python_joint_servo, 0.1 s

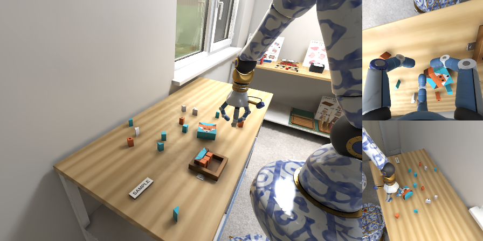R joints 13 25 -26 121 16 39 -97, 371 -222 77, -2 0 -100, 68 73 -2, 35, tips 0 -25 133, 22 13 132, -22 12 133. Torso joints 510. Base. Camera 247 479 489, 40 -75 -52, -87 -50 5
arm.servo_j([0.223, 0.438, -0.454, 2.104, 0.278, 0.675, -1.688])
arm.gripper.move(0.035)
arm.move_thumb(0.000, -0.025, 0.133)
arm.move_index(0.022, 0.013, 0.132)
arm.move_middle(-0.022, 0.012, 0.133)
torso.move(0.510)
base.move(0.000, 0.000, 0.000)

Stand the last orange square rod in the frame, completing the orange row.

arm.servo_j([0.412, 0.538, -0.416, 1.985, 0.313, 0.683, -1.863])
arm.move_middle(-0.022, 0.013, 0.132)
